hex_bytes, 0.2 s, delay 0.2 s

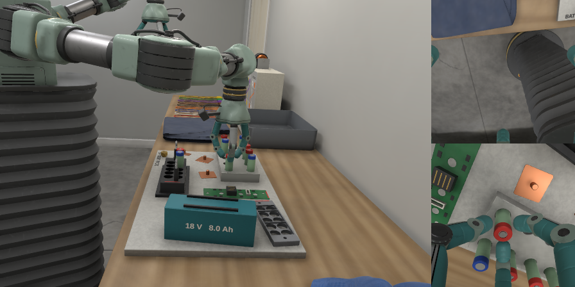R 56 292 833, 0 100 0, -5 0 100, 28, tips 0 -22 146, 19 11 147, -19 11 147. L -212 48 1219, 0 100 0, 47 0 -88, 142, tips 0 82 147, 71 -41 147, -71 -41 147. Base. Camera 379, 2 30 95, 100 -6 0

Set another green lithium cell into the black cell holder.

800800800800800800F2C8008587DA78E7C57C08677BF7C1800800800800800800000800800800800800800800800800800800800
